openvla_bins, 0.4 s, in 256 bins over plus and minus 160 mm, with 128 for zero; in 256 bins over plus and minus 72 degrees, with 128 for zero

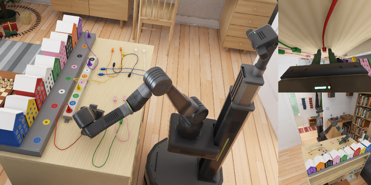R -218 97 1419, 13 -6 99, -97 -22 11, 24. Base. Camera 1962, 7 -71 -70

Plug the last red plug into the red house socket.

128 128 128 128 128 128 0 128 128 128
